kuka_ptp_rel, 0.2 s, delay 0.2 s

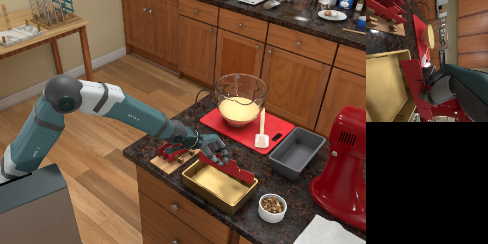R joints 101 28 103 -5 -50, -82 -640 1037, -53 -32 -78, 45 -89 6, 0, tips 16 40 124, 22 53 125, 4 53 125. Torso joints 642. Base. Camera -805 -12 1915, 67 -43 -60, -54 -84 1

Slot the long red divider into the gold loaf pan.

PTP_REL {A1 0.15, A2 0.02, A3 -0.03, A4 0.02, A5 -0.03}
SET_base({forward 38.9, left -0.9, turn_left -2.87})
